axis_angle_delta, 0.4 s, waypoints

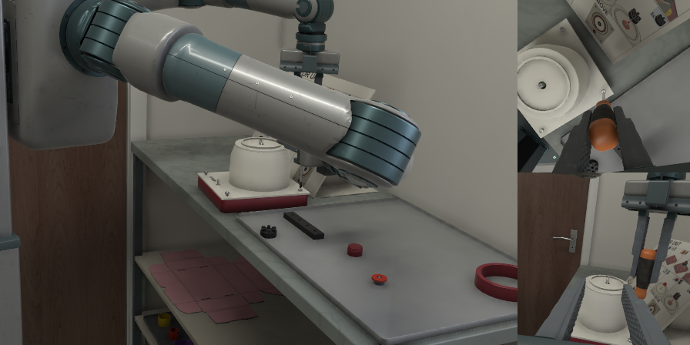R 520 -138 198, 19 98 -5, 98 -19 0, 50. L 621 -49 202, 0 0 -100, 77 -64 0, 29. Base. Camera -430 -1273 554, 58 76 -28, 81 -59 5

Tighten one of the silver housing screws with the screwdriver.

right position: 0.0 0.0 0.0
left position: 0.2 0.0 0.0; rotation: 0.00 0.00 1.00 62.5; gripper: 1.9
base: 0.0 0.0 0.0
